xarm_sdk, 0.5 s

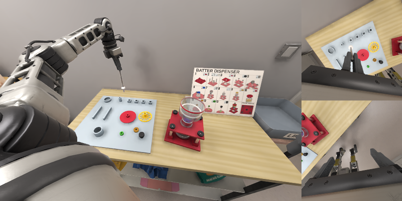R 365 -172 330, 0 0 -100, 0 -100 0, 110. L 452 577 300, 17 -2 -98, -13 -99 -1, 8. Base. Head 39 39. Camera 107 54 531, 60 49 -63, 63 -78 0
right.set_servo_cartesian([365.3, -172.2, 329.6, -180.0, 0.0, 0.0])
right.set_gripper_position(850)
left.set_servo_cartesian([451.5, 577.1, 299.8, -179.7, -10.1, -7.4])
left.set_gripper_position(59)
base.move(0.0, 0.0, 0.0)
head.move(38.8, 39.1)

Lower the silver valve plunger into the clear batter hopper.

right.set_servo_cartesian([365.4, -172.4, 329.6, -179.9, 0.0, 0.0])
left.set_servo_cartesian([461.0, 458.2, 343.2, -180.0, -10.0, -7.4])
left.set_gripper_position(1)
